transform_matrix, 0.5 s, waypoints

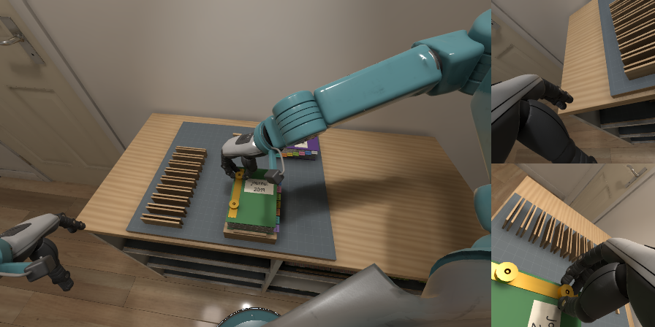R 447 -131 118, 0 -1 -100, 79 61 0, 12, tips 14 33 124, 25 61 125, 6 60 124. L 411 237 102, -8 0 -100, -100 0 8, 96, tips 15 12 123, 21 -106 124, 4 -106 125. Base. Head -23 50. Camera 176 -30 508, 59 -25 -77, -39 -92 0
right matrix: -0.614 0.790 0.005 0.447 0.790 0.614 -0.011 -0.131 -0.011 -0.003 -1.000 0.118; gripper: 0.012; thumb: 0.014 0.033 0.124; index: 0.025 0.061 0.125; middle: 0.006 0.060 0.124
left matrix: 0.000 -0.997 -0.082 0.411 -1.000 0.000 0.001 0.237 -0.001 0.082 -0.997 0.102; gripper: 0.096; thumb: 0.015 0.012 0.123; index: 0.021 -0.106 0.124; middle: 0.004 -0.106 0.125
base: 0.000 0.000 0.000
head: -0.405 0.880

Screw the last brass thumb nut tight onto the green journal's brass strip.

right matrix: 0.085 0.996 0.002 0.448 0.996 -0.085 -0.008 -0.130 -0.008 0.003 -1.000 0.118; gripper: 0.000; thumb: 0.020 0.049 0.118; index: 0.023 0.053 0.122; middle: 0.006 0.054 0.122
left matrix: 0.000 -0.997 -0.073 0.411 -1.000 0.000 -0.002 0.237 0.002 0.073 -0.997 0.102
head: -0.403 0.880
